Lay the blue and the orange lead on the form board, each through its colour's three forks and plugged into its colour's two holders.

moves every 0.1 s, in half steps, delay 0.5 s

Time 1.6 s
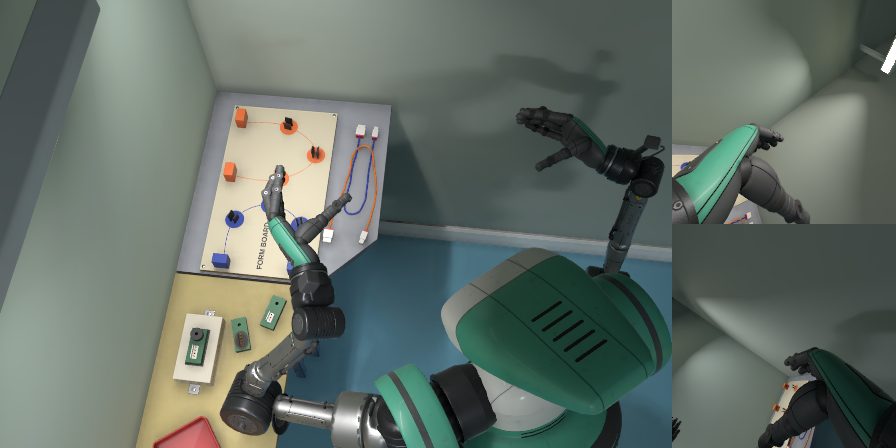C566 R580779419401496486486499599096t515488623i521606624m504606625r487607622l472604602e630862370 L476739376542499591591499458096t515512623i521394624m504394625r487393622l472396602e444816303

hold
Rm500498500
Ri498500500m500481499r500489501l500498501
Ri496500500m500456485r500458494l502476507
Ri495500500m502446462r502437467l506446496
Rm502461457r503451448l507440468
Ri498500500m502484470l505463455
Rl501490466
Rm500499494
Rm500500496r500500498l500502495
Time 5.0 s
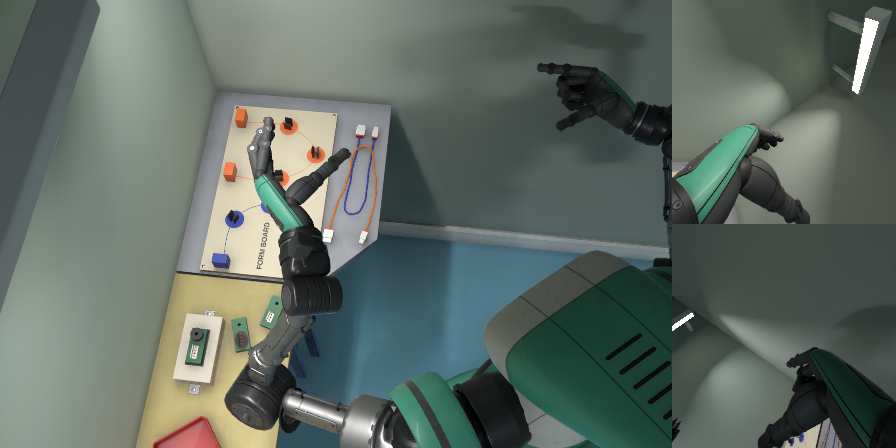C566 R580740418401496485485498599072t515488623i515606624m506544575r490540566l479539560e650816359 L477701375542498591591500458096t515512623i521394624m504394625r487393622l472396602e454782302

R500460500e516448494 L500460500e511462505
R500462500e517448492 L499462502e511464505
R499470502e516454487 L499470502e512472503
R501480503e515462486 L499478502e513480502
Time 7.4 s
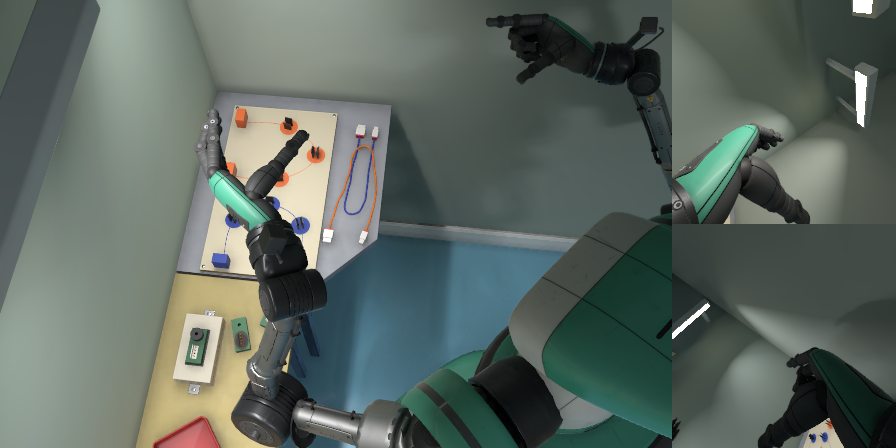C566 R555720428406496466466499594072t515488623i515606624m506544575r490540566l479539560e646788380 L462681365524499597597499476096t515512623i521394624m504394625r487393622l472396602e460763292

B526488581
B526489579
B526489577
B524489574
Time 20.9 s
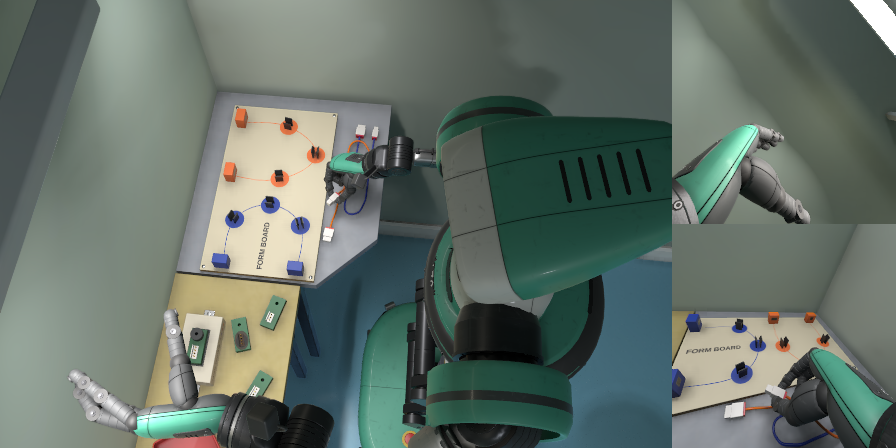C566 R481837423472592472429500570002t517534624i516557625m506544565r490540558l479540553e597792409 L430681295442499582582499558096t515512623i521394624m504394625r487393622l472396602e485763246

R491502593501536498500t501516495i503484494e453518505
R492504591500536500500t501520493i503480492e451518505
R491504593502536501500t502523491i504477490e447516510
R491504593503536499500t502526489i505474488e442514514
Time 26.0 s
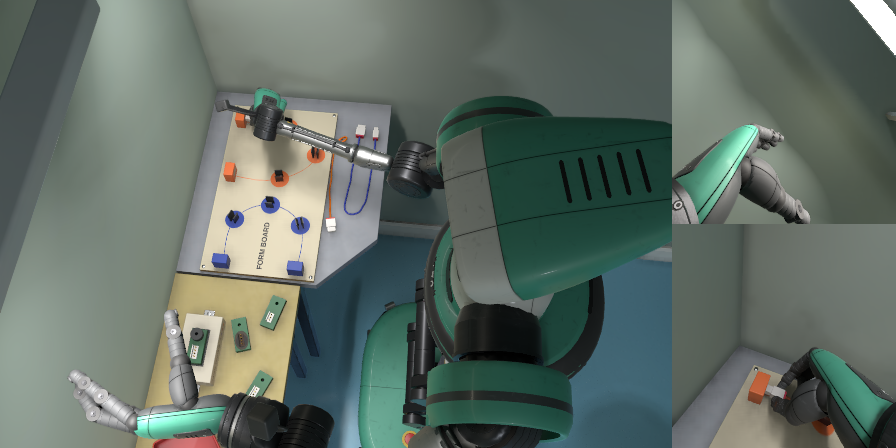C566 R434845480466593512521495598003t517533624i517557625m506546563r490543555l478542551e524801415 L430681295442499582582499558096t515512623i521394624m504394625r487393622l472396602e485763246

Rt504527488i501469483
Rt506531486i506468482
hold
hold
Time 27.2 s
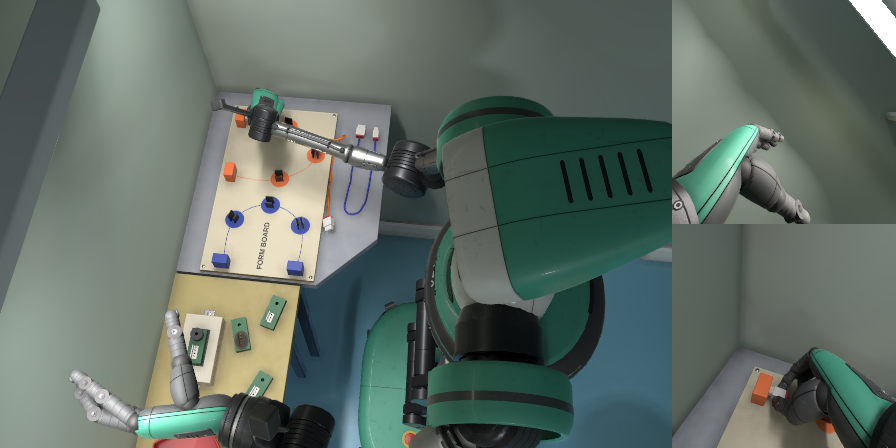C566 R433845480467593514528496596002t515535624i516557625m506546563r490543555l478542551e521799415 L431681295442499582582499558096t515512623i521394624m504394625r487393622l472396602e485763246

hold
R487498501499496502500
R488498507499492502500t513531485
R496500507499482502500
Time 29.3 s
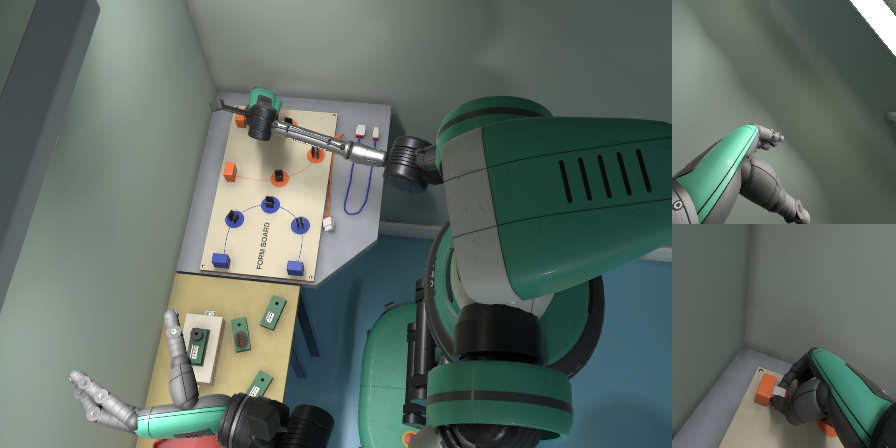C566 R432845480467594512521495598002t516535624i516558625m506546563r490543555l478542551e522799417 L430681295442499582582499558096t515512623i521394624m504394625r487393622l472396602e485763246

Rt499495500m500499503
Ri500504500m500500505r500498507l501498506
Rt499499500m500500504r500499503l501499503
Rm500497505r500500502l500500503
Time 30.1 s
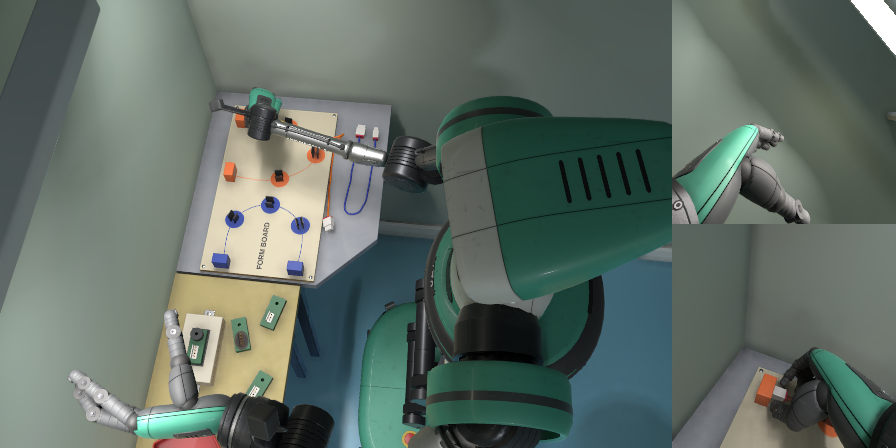C566 R431845480467594512521495598013t516527624i515567626m507545567r490541561l478540556e522799417 L430681295442499582582499558096t515512623i521394624m504394625r487393622l472396602e485763246

R502492501
R503482499
R508470496500494500500t500496500i500503500l501499501
R515462486499486502500
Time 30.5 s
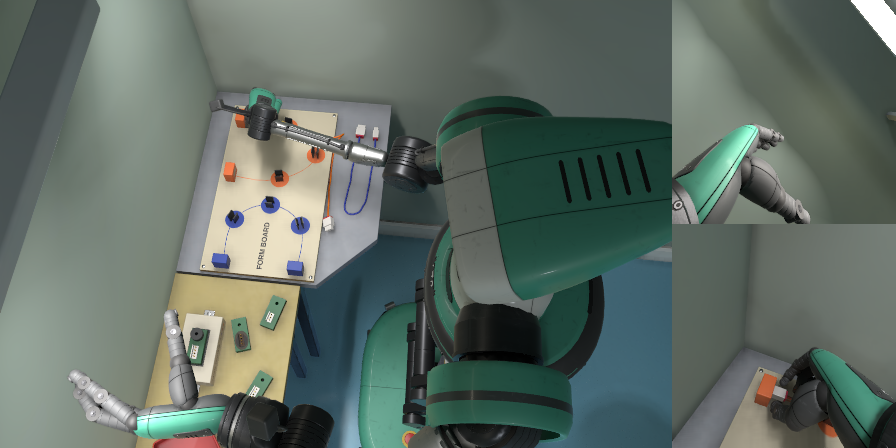C566 R431845480467594512521495598013t515527624i515567626m507543573r490541564l478540558e522799417 L430681295442499582582499558096t515512623i521394624m504394625r487393622l472396602e485763246

R524466475499478502500
R530482467498468499500
R532494464498464499500
R533498462497462501500
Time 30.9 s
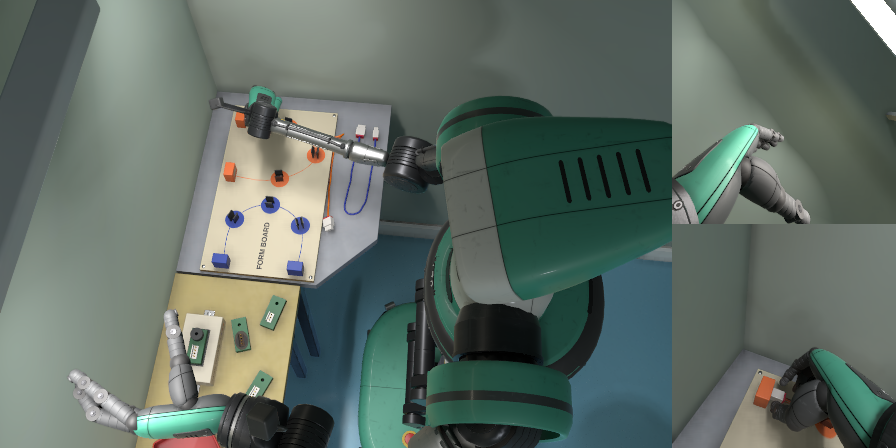C566 R432842480466593512521495598013t515527624i516567626m507543574r490541565l478540559e522799417 L430681296442499582582499558096t515512623i521394624m504394625r487393622l472396602e485763246

R533500462497462501500e572508515
R531498461497462501500
R531498461497462501500
R532498464497462501500
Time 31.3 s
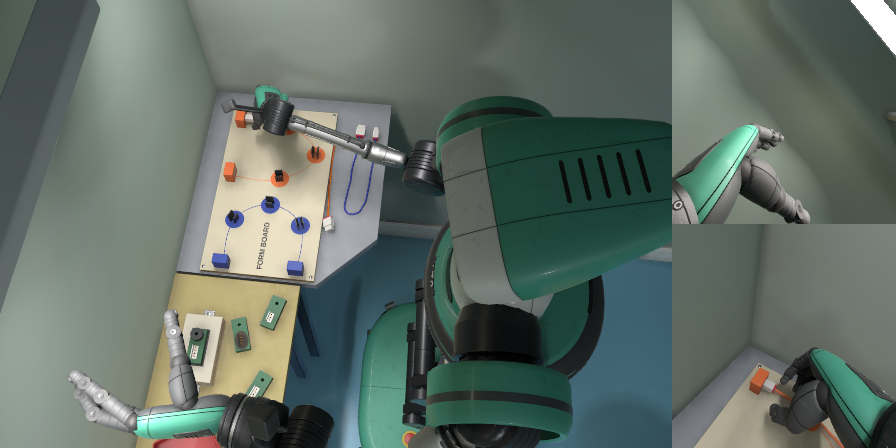C566 R437837474465594504501496600018t515523624i516570626m507543574r490541566l479539560e532803417 L430681295442499582582499558096t515512623i521394624m504394625r487393622l472396602e485763246

R532498464497462501500
R531498461497462501500
R530498462497464501500
R530498462497464501500
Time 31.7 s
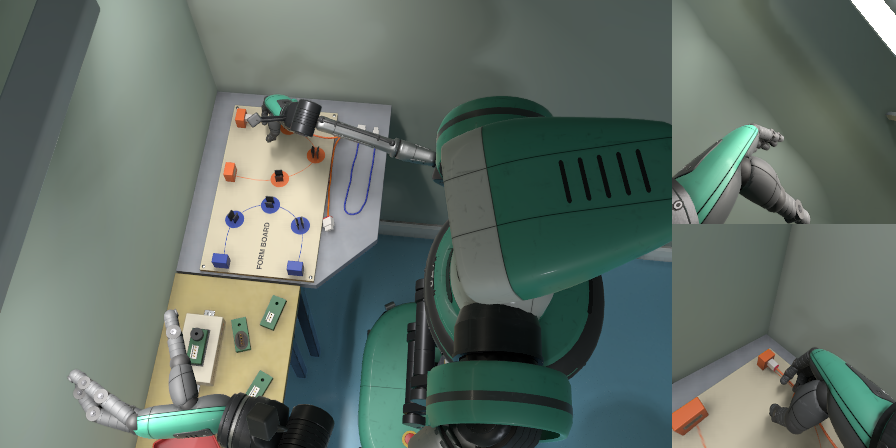C566 R444836465465593493473497596019t515523624i516570626m507543574r490541566l479539560e547805419 L430681296442499582582499558096t515512623i521394624m504394625r487393622l472396602e485763246

R530498462497462501500
R531498461497462501500
R531498461497462501500
R530498462497462501500e539464536
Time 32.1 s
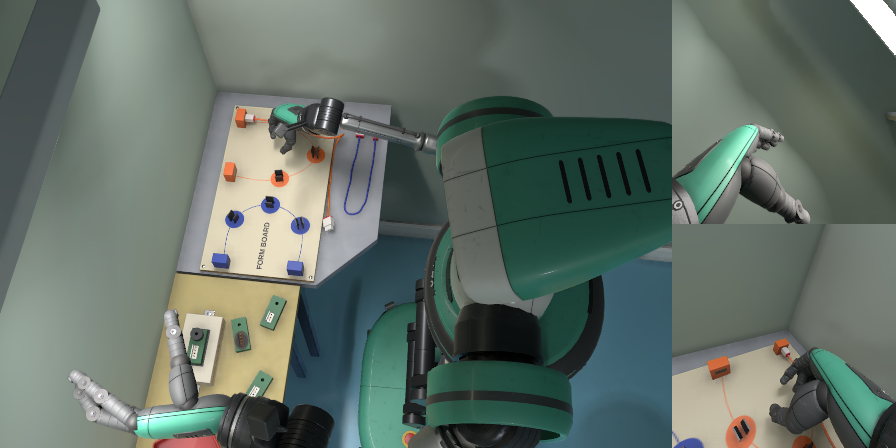C566 R450836456468593482446498584019t515523624i516570626m507543574r490541566l479539560e560803423 L430681295442499582582499558096t515512623i521394624m504394625r487393622l472396602e485763246

R530500462497462501500e533462537
R531502461497464501500e531464533
R532504459498464499500e525466531
R534506457498462499500e519466530
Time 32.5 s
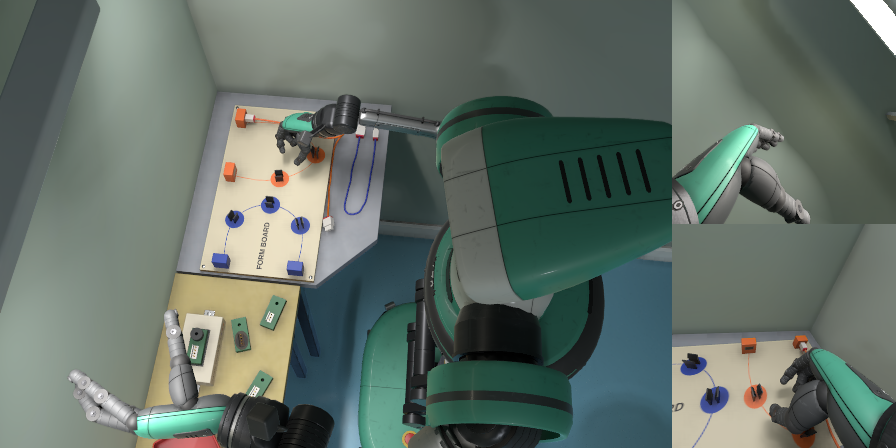C566 R457835447475593473425499566019t515523624i516570626m507543574r490541566l479539560e571798428 L430681295442499582582499558096t515512623i521394624m504394625r487393622l472396602e485763246

R532508456497462501500
R532510456497462501500
R532512456498462499500
R534512457498462499500
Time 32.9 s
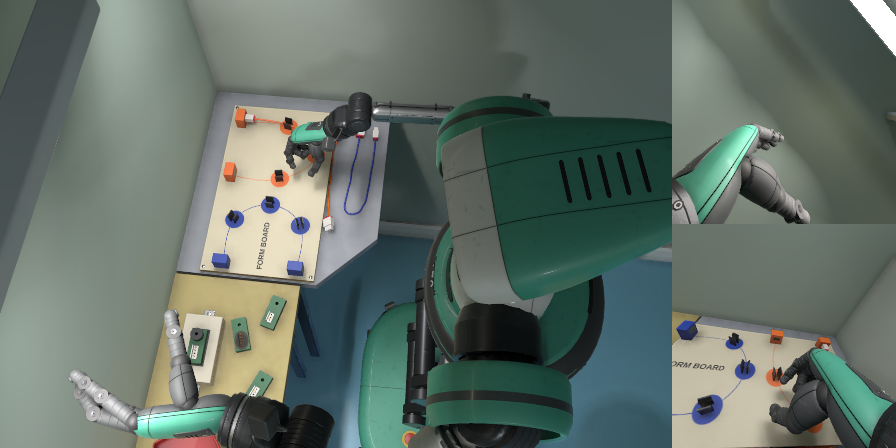C566 R464835438483593466409499542019t515523624i516570626m507543574r490541566l479539560e579791435 L430681296442499582582499558096t515512623i521394624m504394625r487393622l472396602e485763246

R527508463498468499500
R522506471498476499500
R512504482498486499500
hold
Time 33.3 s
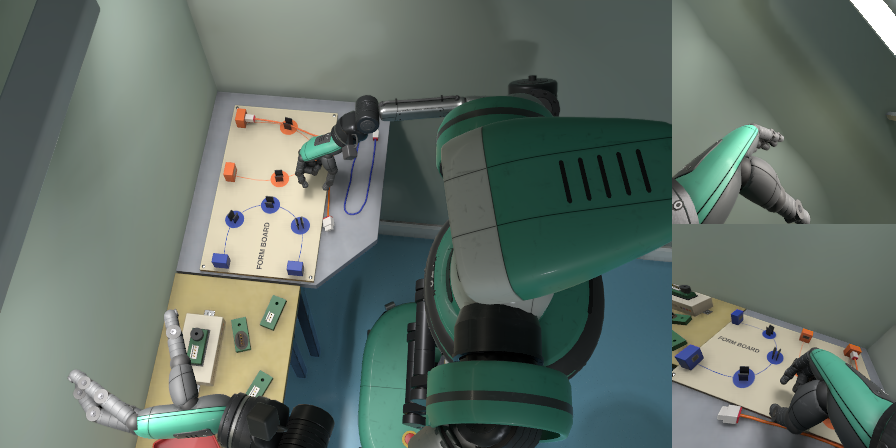C566 R471837428494592462401499514019t515523624i516570626m507543574r490541566l479539560e582784441 L430681295442499582582499558096t515512623i521394624m504394625r487393622l472396602e485763246

R500500500500498500500
hold
hold
hold
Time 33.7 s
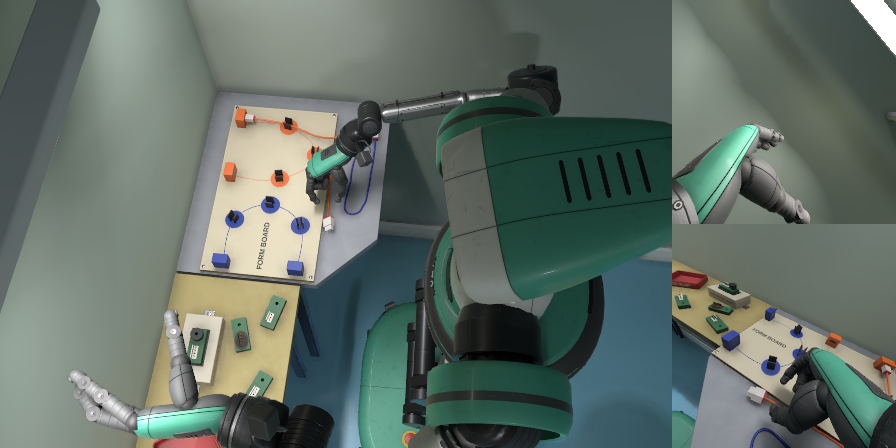C566 R477839420503592461400500493019t515523624i516570626m507543574r490541566l479539560e582780445 L430681295442499582582499558096t515512623i521394624m504394625r487393622l472396602e485763246

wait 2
R497502493t500505500i500494500
R493506488
R490508483i500494499
R487510479t500504500i500495500
R484510477
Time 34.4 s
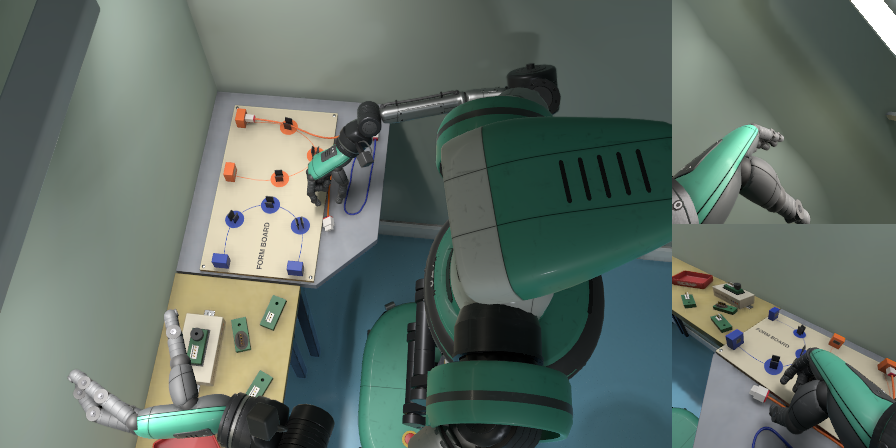C566 R477839420503592461400500491019t515523624i516570626m507543574r490541566l479539560e582779445 L430681295442499582582499558096t515512623i521394624m504394625r487393622l472396602e485763246

R486510478t500503500
R489508481t500501500
R493508486498500499500t500505499i501493498m500500499l500500499
R496514492t500501500i500500499m499500500l500501500
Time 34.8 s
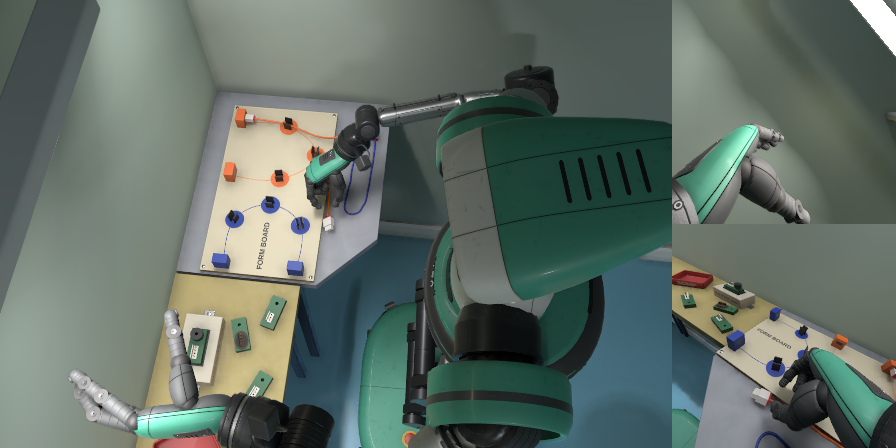C566 R476841418504592461400500491011t515528624i516564625m507543574r490541566l479539560e581781445 L430681295442499582582499558096t515512623i521394624m504394625r487393622l472396602e485763246

R501518498t500503499i500497499
R510516500t499500501i499504501m500500501l500500501
R518514502
R518510505
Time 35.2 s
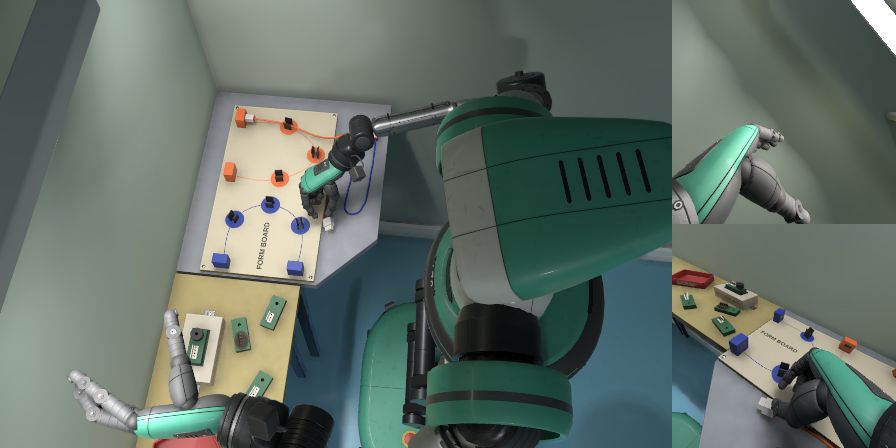C566 R473843413504592461400500491006t515531624i516561626m507543574r490541566l479539560e578784444 L430681295442499582582499558096t515512623i521394624m504394625r487393622l472396602e485763246

R520508506501500498500
R519506508502500489500
R518506510502500479500t500499500
R513508509502500472500
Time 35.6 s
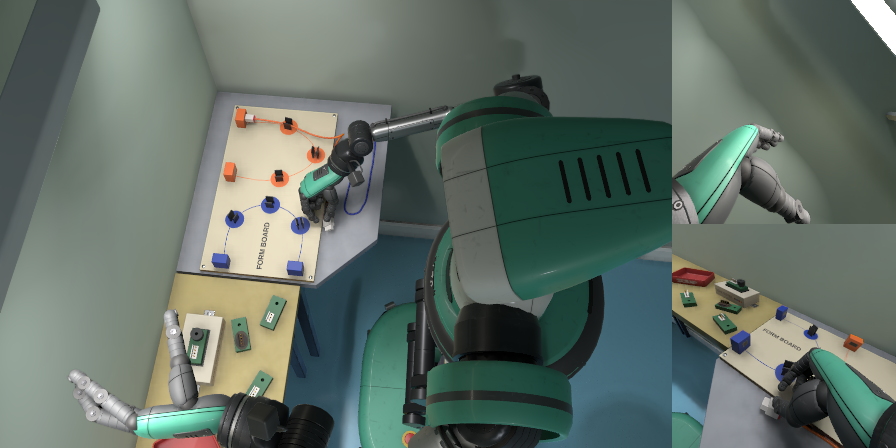C566 R473846412504592461400501491002t515534624i516558625m506543574r490541566l479540560e577785443 L430681296442499582582499558096t515512623i521394624m504394625r487393622l472396602e485763246

R509506508502500468500
R506504506505500465500
R502504504504500466500
R501502503502500479500
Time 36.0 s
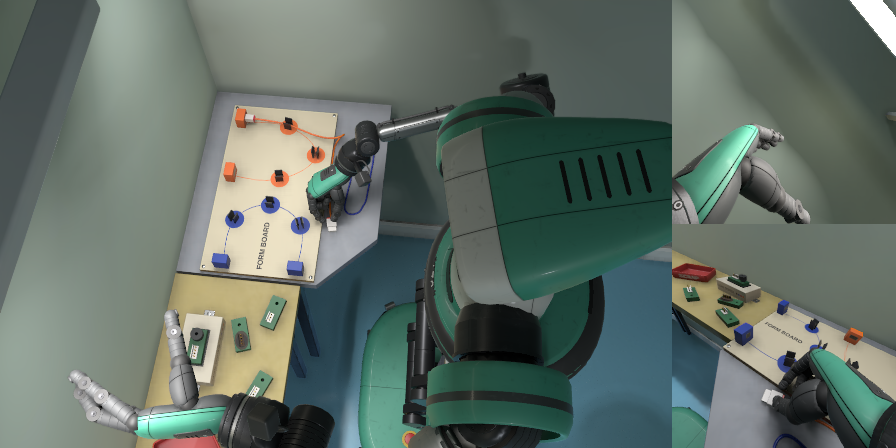C566 R477848413507592461400504491002t516535624i516560625m506543575r490541566l479539560e579783443 L430681295442499582582499558096t515512623i521394624m504394625r487393622l472396602e485763246

hold
hold
hold
hold
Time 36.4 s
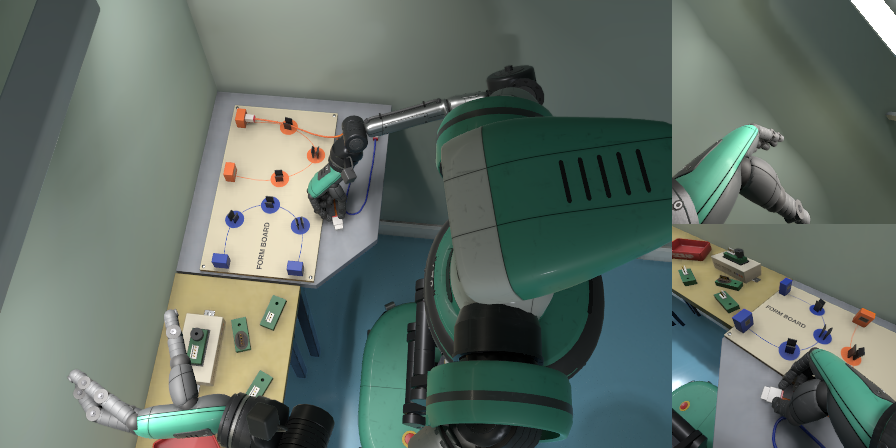C566 R481849415528588463404527492004t515533625i515561625m506543575r490541566l479539560e572782447 L430681296442499582582499558096t515512623i521394624m504394625r487393622l472396602e485763246

hold
hold
R497496498501492496500t500496500i500504500
R496492495503484492500
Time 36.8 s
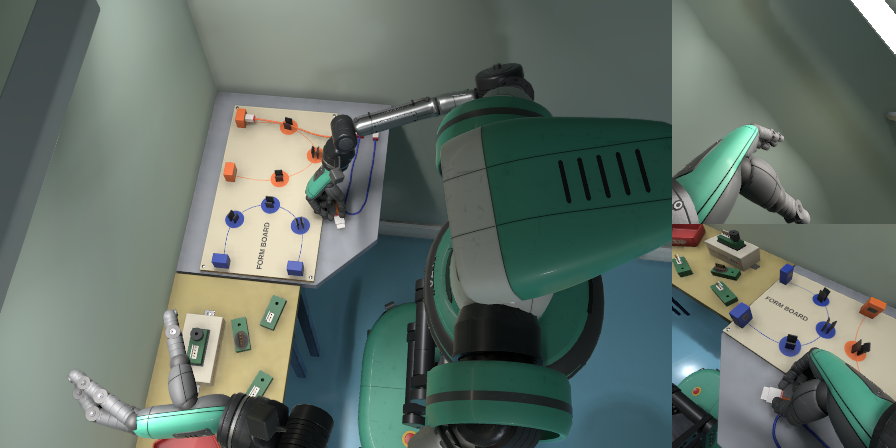C566 R481850415536586463407536492004t515533625i515561625m506543575r490541566l479539560e568783449 L430681296442499582582499558096t515512623i521394624m504394625r487393622l472396602e485763246

R501494496501486496500
R505500496499490502500
R510502500497494512500
R514500500496498524500
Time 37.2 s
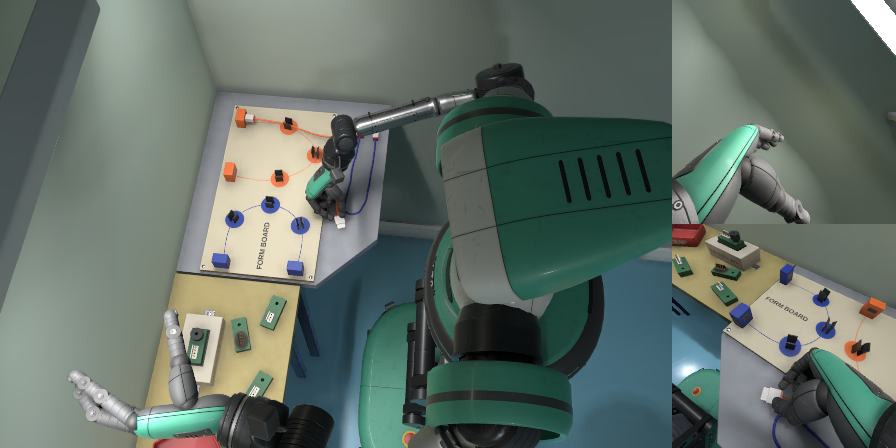C566 R481850415536586463407536492004t515533625i515561625m506543575r490541566l479539560e568783449 L430681295442499582582499558096t515512623i521394624m504394625r487393622l472396602e485763246

R517502500494500530500
R514504500493502532500
R511506502492502533500
R508508503492500533500t500504500i500497500
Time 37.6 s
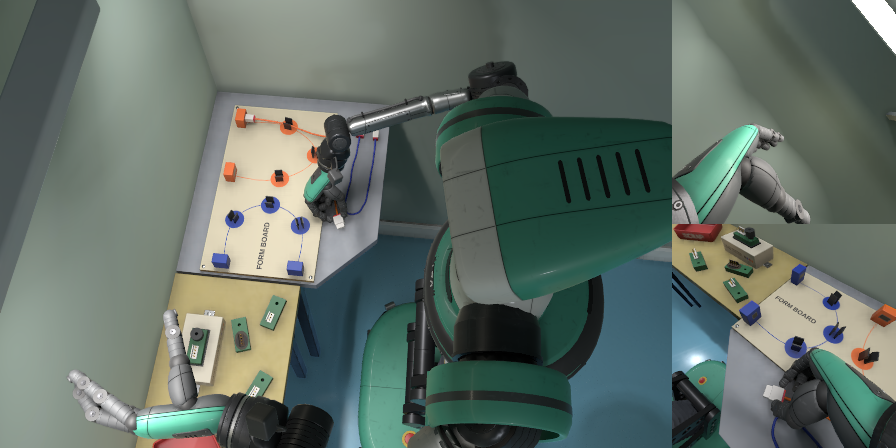C566 R481849414541585468409537483010t515529625i516564625m506543575r490541566l479539560e565783450 L430681295442499582582499558096t515512623i521394624m504394625r487393622l472396602e485763246

R506508502495500528500i500495500
R504506501497500519500t500503499i500499499
R503502499499500509500t501514496i502488496m500500498r500500499l500500498
R500502500t502525490i504476490m500500497r500500497
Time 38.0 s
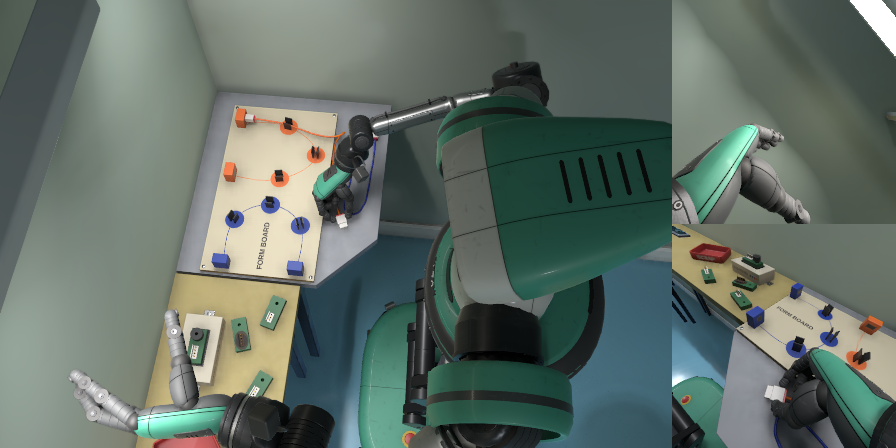C566 R484850414521591464403515482010t515529625i516564625m506543575r490541566l479539560e576781448 L430681295442499582582499558096t515512623i521394624m504394625r487393622l472396602e485763246

Rt503532487i505469486m500500497l501500497
Rt503531487m500500497r500500497
R500498500t503530487m500500497r500500497l501501497
R500488500m500500497
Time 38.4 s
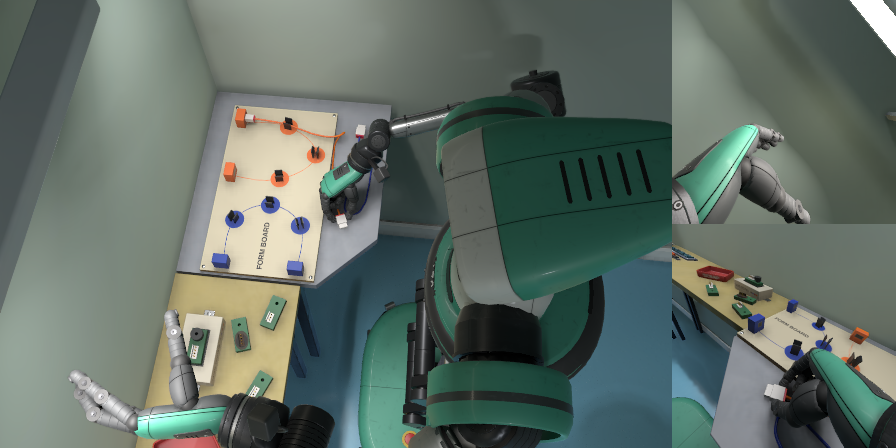C566 R484851415504592461402496481008t515530625i515564625m506543575r490541566l479539560e584781443 L430681295442499582582499558096t515512623i521394624m504394625r487393622l472396602e485763246

R500476500m500500497r500500497l500500498
R496460507500502500500m500500497l500500498
R488450518500506500500t504530487m500500497r499501497l500500498
R470446538500510500500
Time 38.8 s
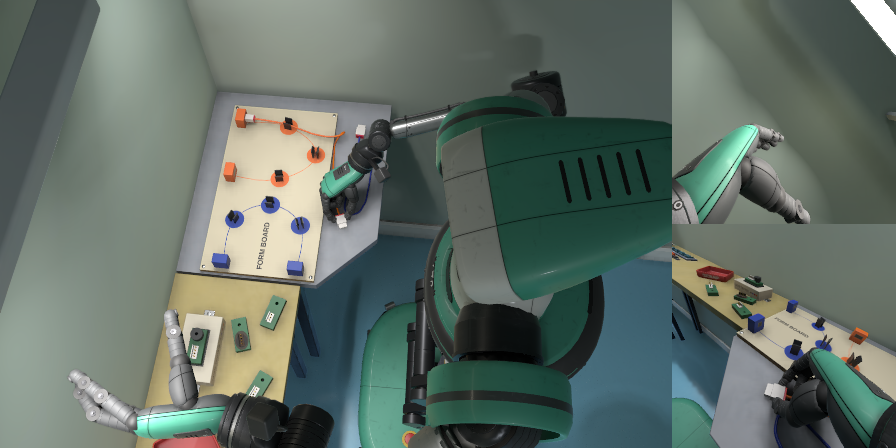C566 R484851415504592461402496481006t515532624i517563625m506544571r490541562l479539557e585781442 L430681296442499582582499558096t515512623i521394624m504394625r487393622l472396602e485763246

R458448556501514498500m500500497l500501498
R455452571502518497500
R458460580499520497500t505530487m500501498r500501499
R468476590501520498500
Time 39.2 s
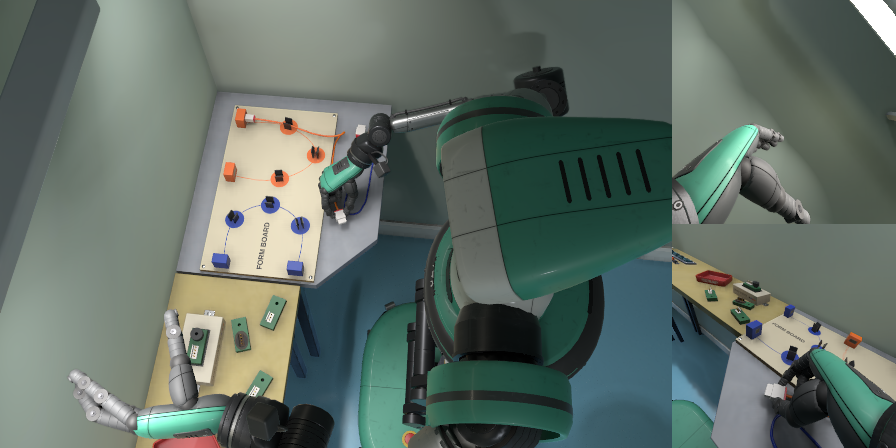C566 R483844416503592461402496483006t515533624i517563625m507544567r491541559l479540554e586779443 L430681295442499582582499558096t515512623i521394624m504394625r487393622l472396602e485763246

R480494598501520498500
R491506600500518500500
R496512592502518501500
R495516564502524501500
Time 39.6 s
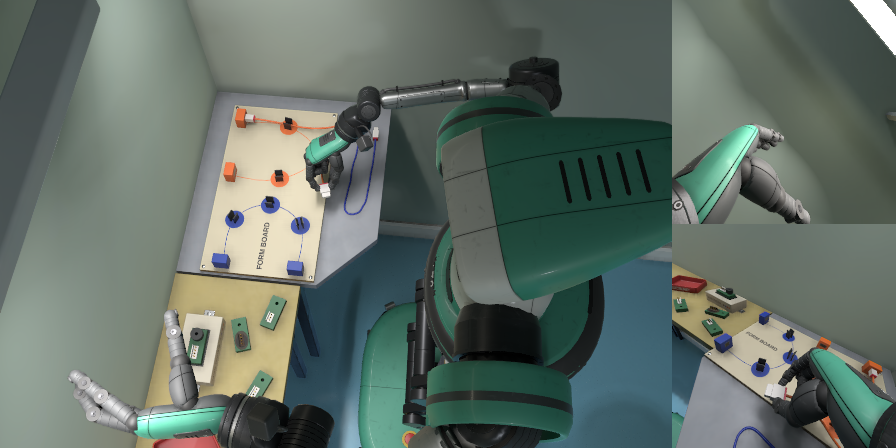C566 R474833429500592461400497494006t515533624i517563625m507544564r490542557l478541552e582777447 L430681295442499582582499558096t515512623i521394624m504394625r487393622l472396602e485763246

R494522530500532500500
R494526491501536498500
R494524467503536499500
R495516465502530501500
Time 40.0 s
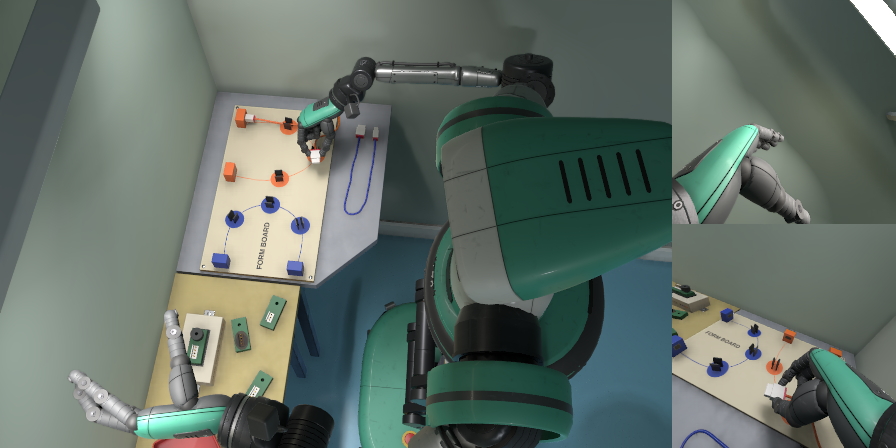C566 R470832450495592461400498509006t515533624i517563625m507545563r490542557l478541551e579777449 L430681295442499582582499558096t515512623i521394624m504394625r487393622l472396602e485763246

R496510473502520501500e510518478
R497504486500510500500e505510489
Re501504496
R498500499500500500500
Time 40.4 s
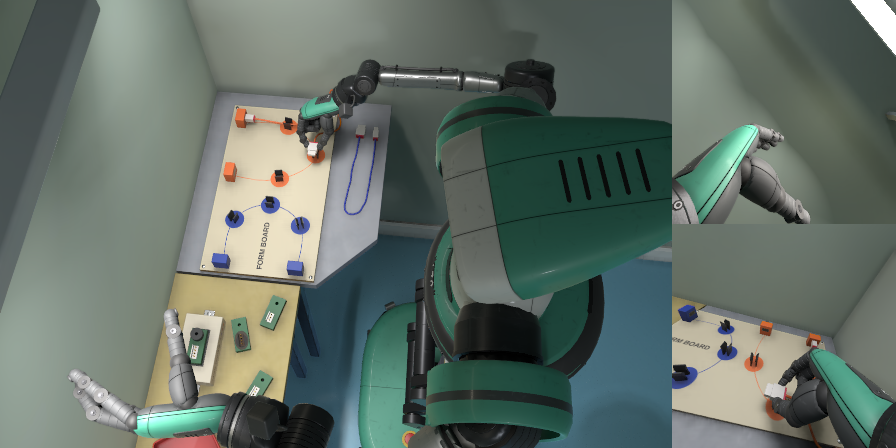C566 R469838453485592465406498535006t515533624i517563625m507545563r490542557l478541551e581780446 L430681296442499582582499558096t515512623i521394624m504394625r487393622l472396602e485763246

hold
hold
hold
hold
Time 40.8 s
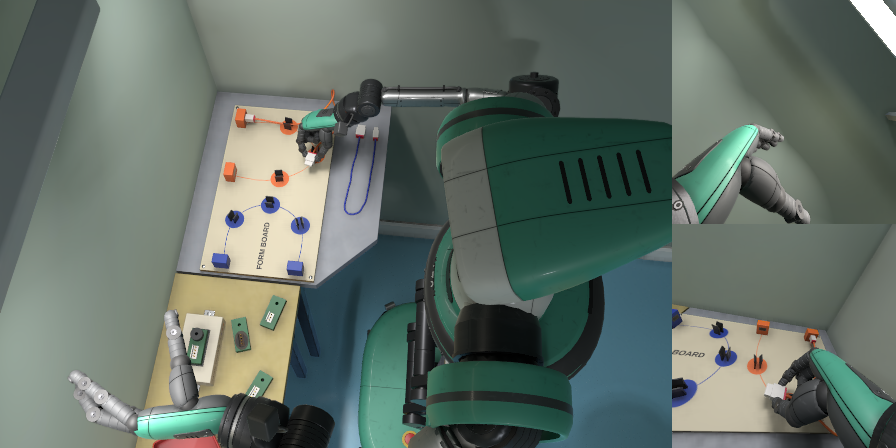C566 R468839450481592466410498544006t515533624i517563625m507545563r490542557l478541551e582783442 L430681295442499582582499558096t515512623i521394624m504394625r487393622l472396602e485763246

R502498501500484500500
R502498501502468501500t505530487r500501499l500501499
R502504501502462501500
R503512499500464500500
R500516500500474500500
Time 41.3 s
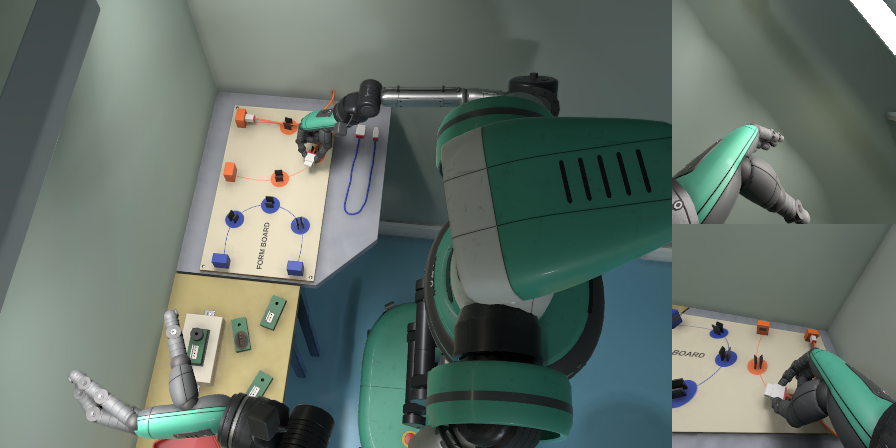C566 R468839449481592466410498544006t515533624i517563625m507545563r490542557l478541551e582783442 L430681295442499582582499558096t515512623i521394624m504394625r487393622l472396602e485763246

R500522500500486500500
R503526499500500500500
R501524498500510500500
R501516498500514500500
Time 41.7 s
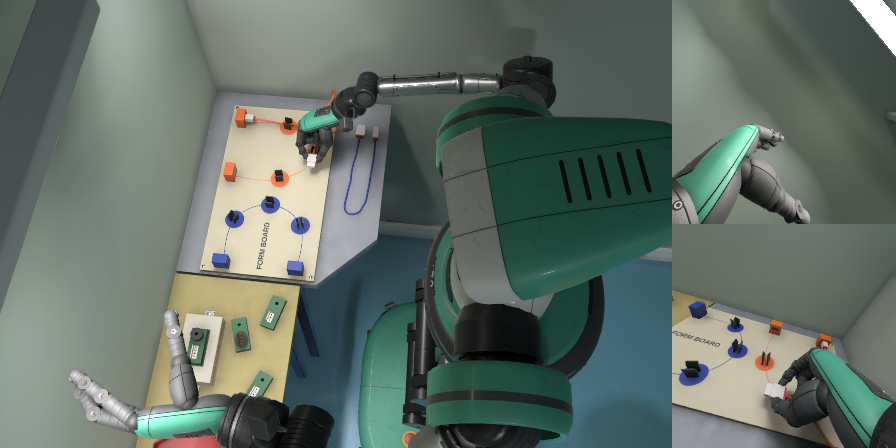C566 R468840449489593464403497523006t516532624i517563625m507545563r490543556l478542551e579777448 L430681296442499582582499558096t515512623i521394624m504394625r487393622l472396602e485763246

R498506499500518500500
R498500496500524500500
R494498494500532500500
R493498493500536500500
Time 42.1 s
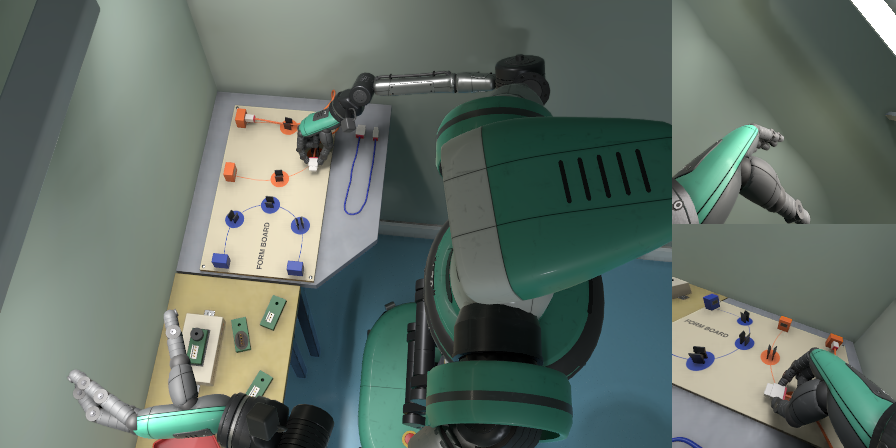C566 R469845449491593463401497516006t516532624i517563625m507545563r490543556l478542551e576778450 L430681295442499582582499558096t515512623i521394624m504394625r487393622l472396602e485763246

R493496493502536501500
R494496491502536501500
R493498493501536498500
R492498494501536498500
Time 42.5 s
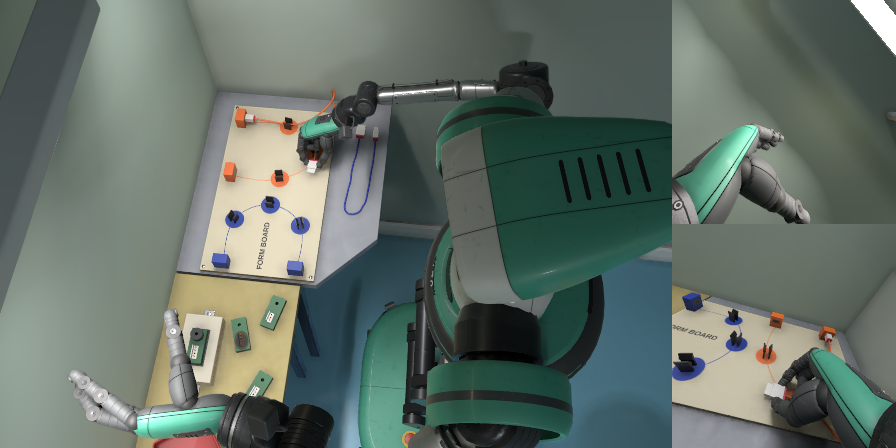C566 R468847449486592465405498531006t516532624i517563625m507545563r490543556l478542551e578780447 L430681296442499582582499558096t515512623i521394624m504394625r487393622l472396602e485763246

R492498494500536500500
R486496495502536501500
R478496500503536499500e470538441
R473494504501536498500
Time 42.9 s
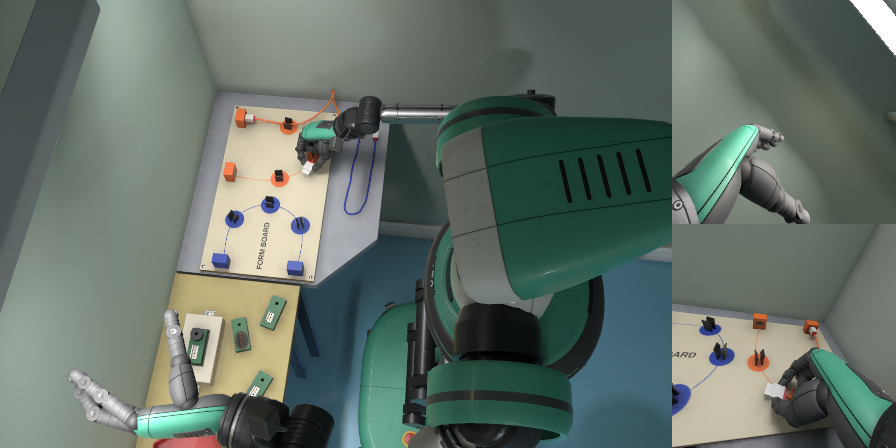C566 R467846447477592470417497556006t516532624i517563625m507545563r490543556l478542551e581789436 L430681296442499582582499558096t515512623i521394624m504394625r487393622l472396602e485763246

R471494504500536500500
R469494503500536500500e453524463
R469494503501536498500e454516483
R469494506501536498500e452512492
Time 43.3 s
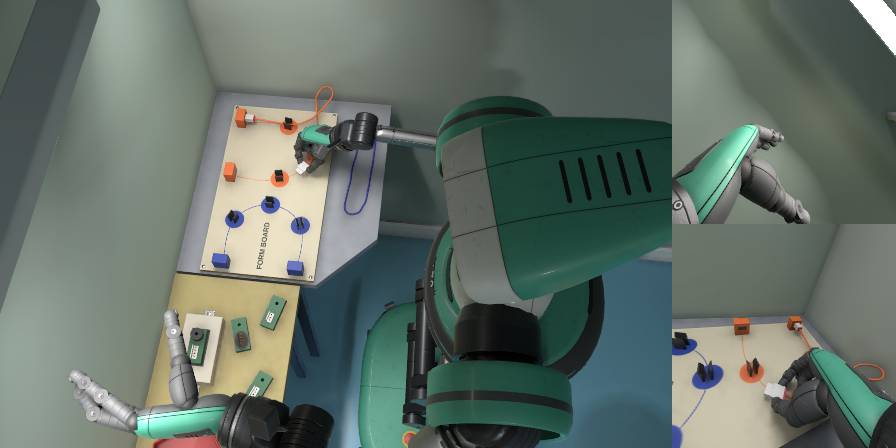C566 R464846447469592478436497576006t516532624i517563625m507545563r490543556l478542551e579799421 L430681295442499582582499558096t515512623i521394624m504394625r487393622l472396602e485763246

R471494504502536501500e452508496
R467494502502536501500e447506500
R461494500500536500500e438504506
R453490495500534500500e429500512
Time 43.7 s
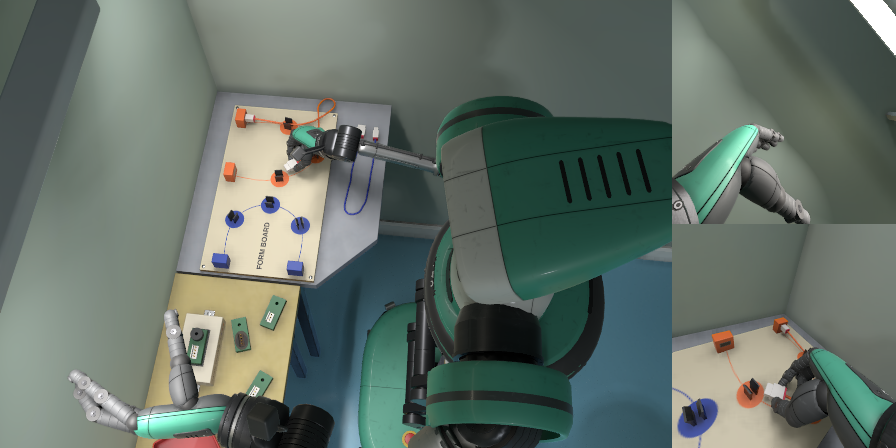C566 R458845449465593487459498591006t516532624i517563625m507545563r490543556l478542551e569805411 L430681295442499582582499558096t515512623i521394624m504394625r487393622l472396602e485763246

R449486490501534498500e422496505
R459482479501534498500e426496496
R476480472500536500500e440494493
R489484466500536500500e452494492
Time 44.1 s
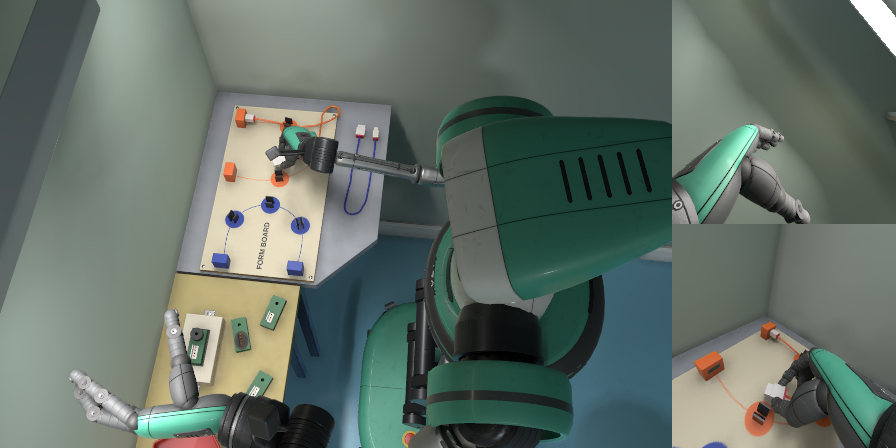C566 R451844450462592497486497599006t516532624i517563625m507545563r490543556l478542551e559807410 L430681296442499582582499558096t515512623i521394624m504394625r487393622l472396602e485763246

R496488466500534500500t506530487e460492492
R502494472500526500500e472494495
R505498479500518500500e482496498
R503500488
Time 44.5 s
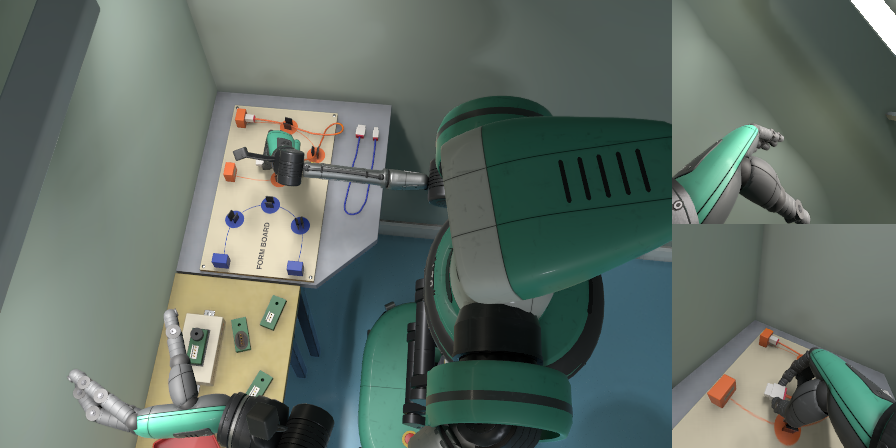C566 R442841447463593507512497599006t516532624i517563625m507545563r490543556l478542551e543807411 L430681296442499582582499558096t515512623i521394624m504394625r487393622l472396602e485763246

hold
hold
hold
hold
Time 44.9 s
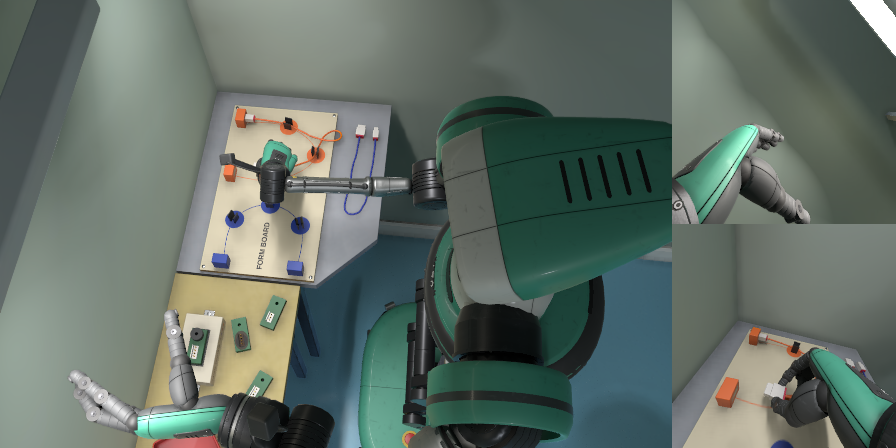C566 R441839441465592516535497594006t517532624i517563625m507545563r490543556l478542551e535806409 L430681295442499582582499558096t515512623i521394624m504394625r487393622l472396602e485763246

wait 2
R503510507499494497500
R505520511499488494500
R504524508
R503526502t502530487
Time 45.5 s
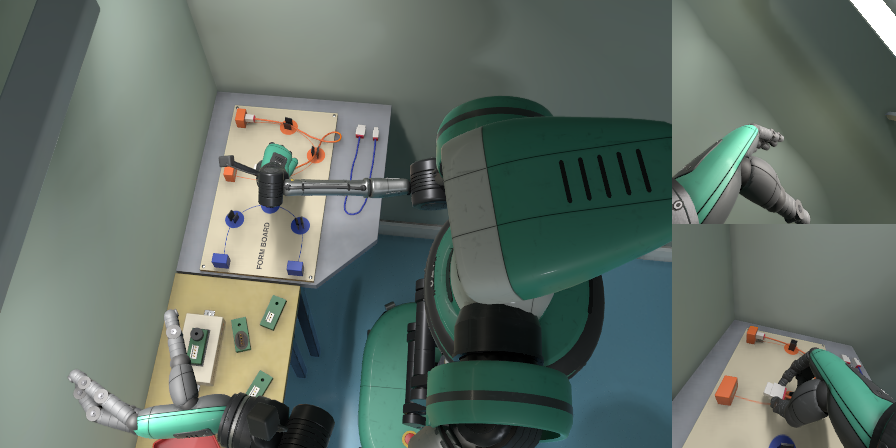C566 R442839440466592517537497593007t518532624i517563625m507545563r490543556l478542551e534806409 L430681295442499582582499558096t515512623i521394624m504394625r487393622l472396602e485763246

R501528498
R498526499500498500500
R492514497500494500500
R485502497500490500500
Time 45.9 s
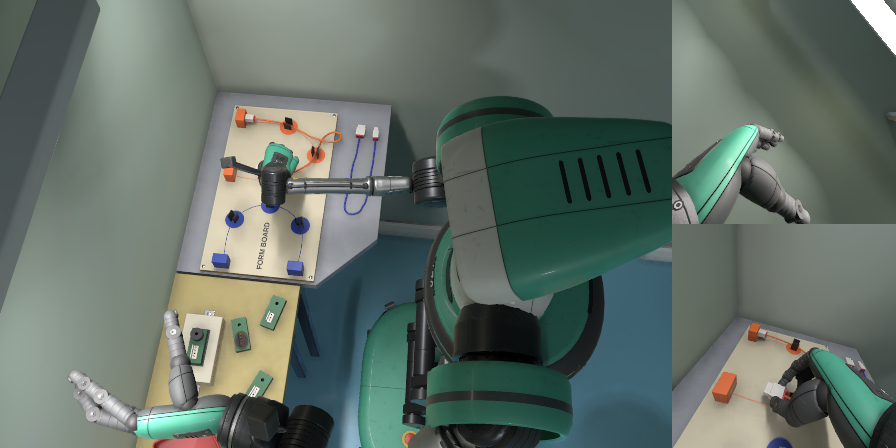C566 R442842441467593514532497595007t518532624i517563625m507545563r490543556l478542551e535806410 L430681295442499582582499558096t515512623i521394624m504394625r487393622l472396602e485763246

R473492501500488500500
R464488503500486500500
R463488504500486500500
R467492506500490500500
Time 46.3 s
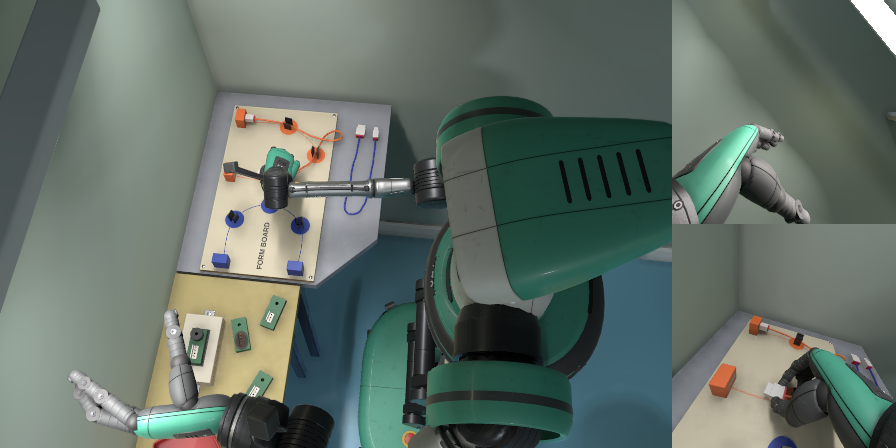C566 R442847441467593514530497595006t517532624i517563625m507545563r490543556l478542551e536806410 L430681295442499582582499558096t515512623i521394624m504394625r487393622l472396602e485763246

R474494507499494502500
R481496504
R489498502
hold
